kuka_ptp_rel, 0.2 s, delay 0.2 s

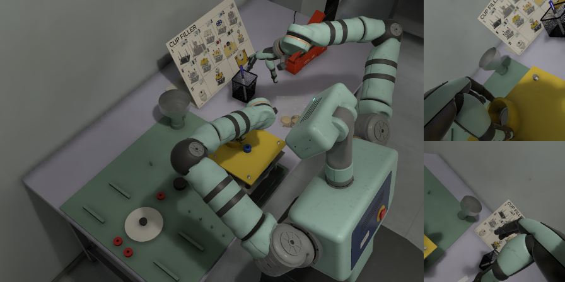R joints 150 93 -105 123 -111 89 -147, 475 -240 1096, 0 0 -100, 100 0 0, 81, tips 13 -10 103, 18 89 104, 3 90 105. L joints 127 31 -87 108 106 -101 137, 461 -72 954, -1 2 -100, -100 2 1, 32, tips 12 -8 105, 12 -68 105, 5 -38 52. Torso joints 151. Base. Camera -29 643 1993, 40 -49 -78, -78 -62 -1

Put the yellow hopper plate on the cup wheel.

L: PTP_REL {A1 -0.02, A2 -0.37, A3 -0.02, A4 -0.59, A5 0.08, A6 -0.04, A7 -0.39}
L: GRIP(17.6)
